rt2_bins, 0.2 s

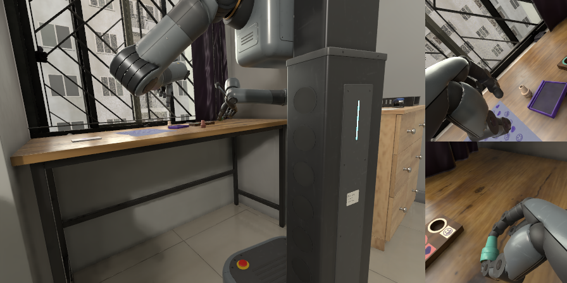R 575 -47 799, 49 35 -80, 47 -88 -10, 20, tips 17 21 123, 25 69 125, 6 45 64, -14 43 57. L 550 267 899, 34 -2 -94, -94 7 -34, 18, tips 17 -22 124, 26 -70 125, 6 -44 75, -13 -40 66. Base. Camera -447 493 854, 90 -41 -16, -43 -90 -5

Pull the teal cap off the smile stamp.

0 128 127 119 128 128 128 241 128 128 128 128 128 128 128 128 128 128 128 128 128 128 128 128 128 128 206 128 128 128 128 128 128 128 128 128 128 128 128 128 128 128
